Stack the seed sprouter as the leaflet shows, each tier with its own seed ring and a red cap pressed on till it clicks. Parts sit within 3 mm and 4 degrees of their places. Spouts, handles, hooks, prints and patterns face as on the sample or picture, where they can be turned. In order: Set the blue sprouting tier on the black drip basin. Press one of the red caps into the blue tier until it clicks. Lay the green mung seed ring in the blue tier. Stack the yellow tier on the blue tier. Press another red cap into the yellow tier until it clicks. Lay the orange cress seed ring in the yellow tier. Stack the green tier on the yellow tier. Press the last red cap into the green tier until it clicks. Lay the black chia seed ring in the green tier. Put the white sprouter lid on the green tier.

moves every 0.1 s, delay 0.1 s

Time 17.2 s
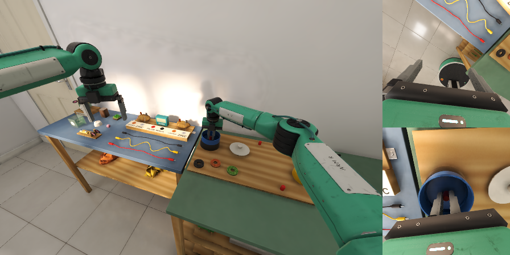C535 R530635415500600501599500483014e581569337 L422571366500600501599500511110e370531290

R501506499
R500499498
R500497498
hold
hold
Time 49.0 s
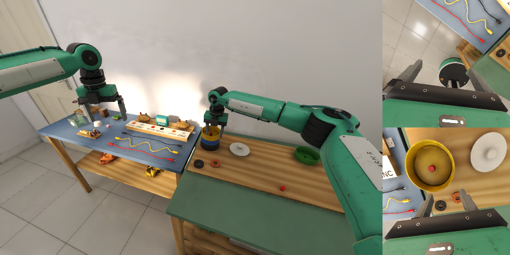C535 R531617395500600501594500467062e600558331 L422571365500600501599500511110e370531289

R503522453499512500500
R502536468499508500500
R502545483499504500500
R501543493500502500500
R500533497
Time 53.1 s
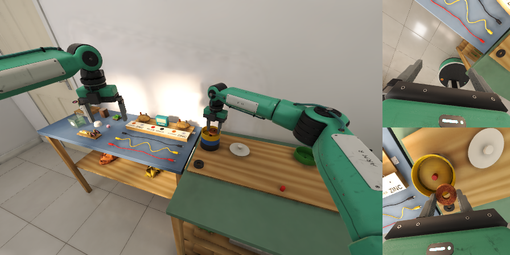C535 R531614405500600499587499450047e590558334 L422572365500600501599500511110e369531289

R500514514501500500497
hold
R501501500
hold
R500500499501500500500
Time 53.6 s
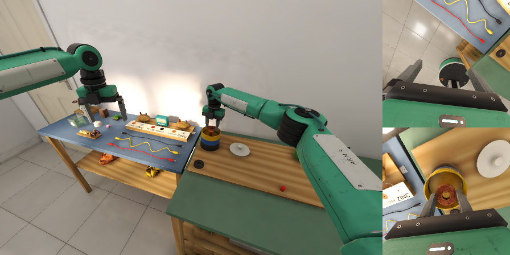C535 R530618413500600499587500450047e582560336 L422572365500600501599500511110e369531289

hold
hold
R500506498
R499513498
R499518498
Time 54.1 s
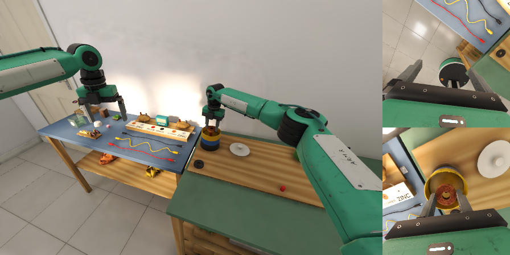C535 R530619413500600500587500450047e582560336 L422572365500600501599500511110e370531289

R500519499
R501518499
R501516499
R501509499
R501503499
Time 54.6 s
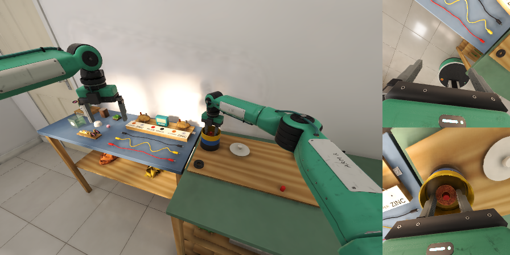C535 R530629413500600500587500450047e582565336 L422572365500600501599500511110e370531289

hold
hold
R500500498500500500514
hold
hold
R501499499
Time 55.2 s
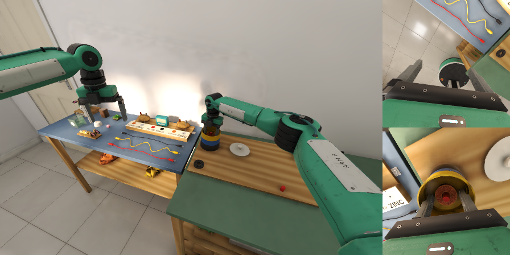C535 R530630413500600500587500450061e582566336 L422572365500600501599500511110e370531289

R501492499
R501479499
R501464498
R502452497
R512452495
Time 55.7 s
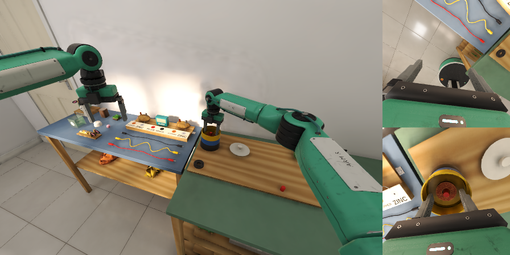C535 R530622413500600500587500450061e582562336 L422572365500600501599500511110e370531289

R528462492
R544480488
R552497486
R554507485
R554510486
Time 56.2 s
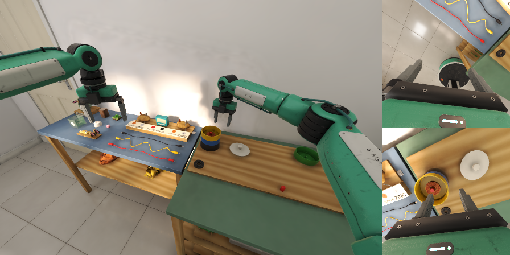C535 R545607409500600500587500450061e597555332 L422572365500600501599500511110e369531289

R554509485e539503481
R554509485
R554509485
R554510485
R554510485
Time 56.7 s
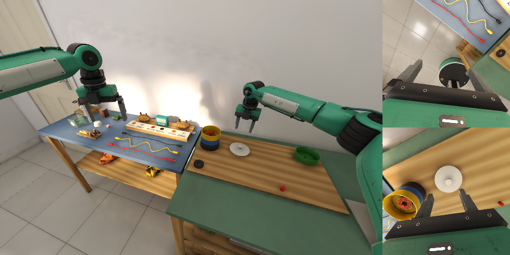C535 R573612402500600500587500450061e619557321 L422572365500600501599500511110e369531289

R553509486
R553509486
R553508485
R554509485
R553509485
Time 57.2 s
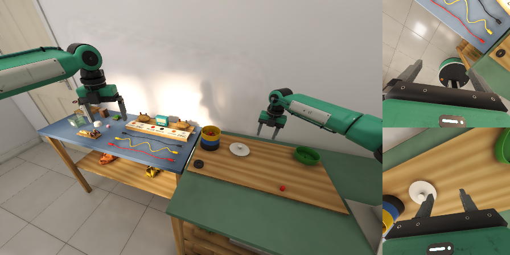C535 R601618395500600500587500450061e635560308 L422572365500600501599500511110e369531289

R553509485e517501480
R553508485
R553508485
R553509485
R553509486
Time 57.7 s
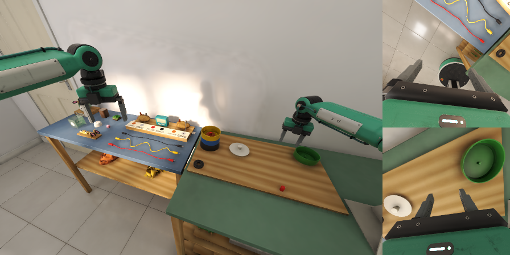C535 R629623388500600500587500450061e645562296 L422572366500600501599500511110e369532289

R553509485
R553509485
R553509485
R546511487
R534513490
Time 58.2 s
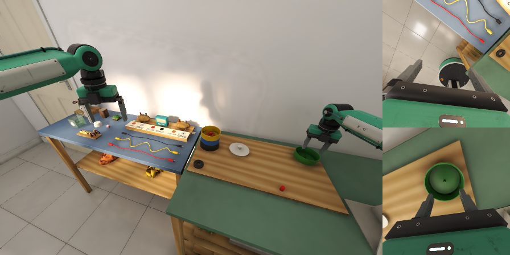C535 R657629381499600500587500450061e650565289 L422572366500600501599500511110e369532289

R520512494
R508505497
hold
hold
hold
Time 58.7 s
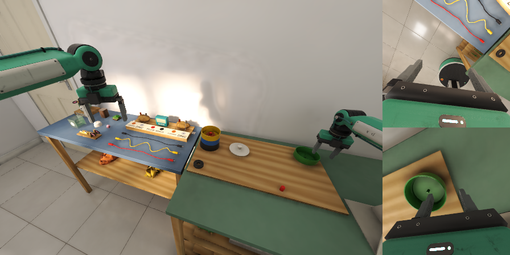C535 R667633379500600500587500450061e650567288 L422572366500600501599500511110e369532289

hold
hold
R498498499
R497498499
hold
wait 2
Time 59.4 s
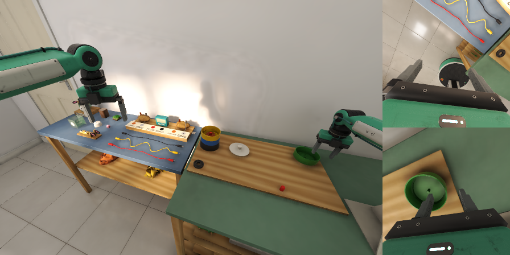C535 R667633379500600500587500450061e650566288 L422572366500600501599500511110e369532289

R499506499500500500465
R499513498
R499518498
R499516499
R499512498
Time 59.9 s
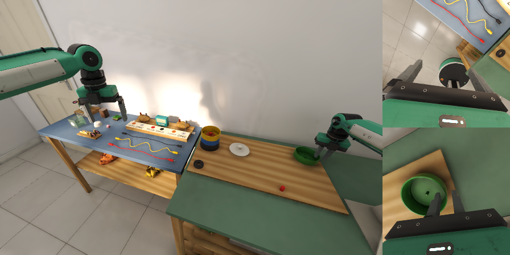C535 R667638379500600500587500450026e650568288 L422572366500600501599500511110e369532290

hold
hold
hold
hold
Re498497504
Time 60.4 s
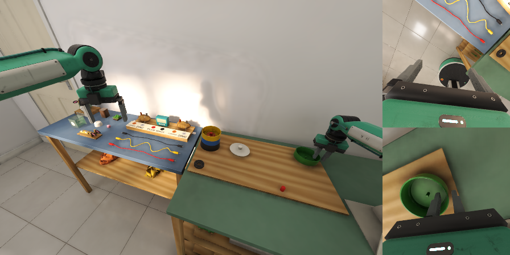C535 R667640379500600501587500450026e651569289 L422573366500600501599500511110e370532290

R502504498e497492505
Re497488506
Re497487505
Re497486505
Re496483506
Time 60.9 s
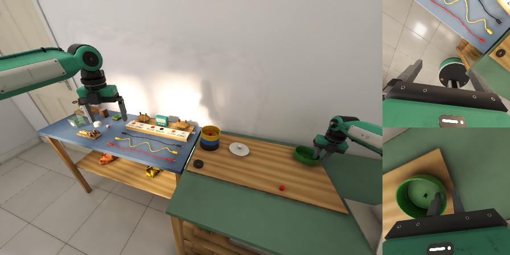C535 R667641379500600500587500450026e649565290 L422572366499600501599500511110e369532289

R499497498e494479509 Le501500501
Re492473510
R501495499501500499500e493477511
Re494486509
Re492485510
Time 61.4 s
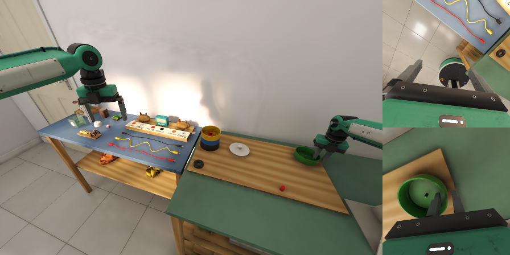C535 R667641379500600500587500451026e648557292 L422572366500600501599500511110e369531289

Re490484513
R499498500
hold
hold
R500499498
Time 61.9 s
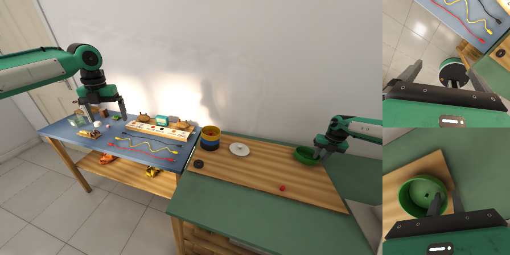C535 R667641379500600500587500451026e645550294 L422572366500600501599500511110e369531289

hold
hold
R499498499500500500474
hold
hold
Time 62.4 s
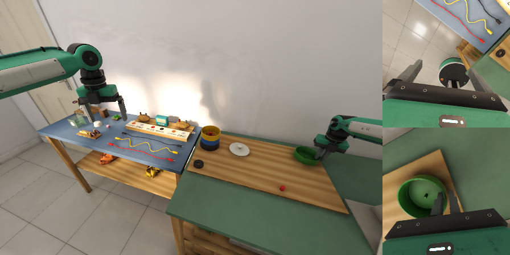C535 R667641379500600500587500451004e645551294 L422572366500600501599500510110e369531289

hold
R496493499
R492482500
R481474502e503496495
R465473506e503501496
